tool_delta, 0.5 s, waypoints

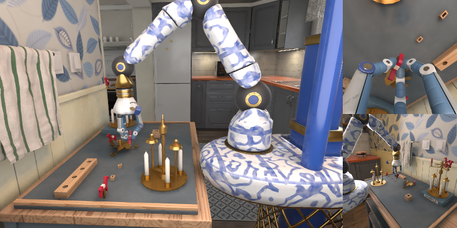R -161 265 711, 1 100 0, -99 1 -11, 4, tips 0 -15 146, 6 5 146, -6 5 146. Camera 1191, 0 25 97, 100 1 0

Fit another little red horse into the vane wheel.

R397486525507498480496t500512494i489491492m510492492
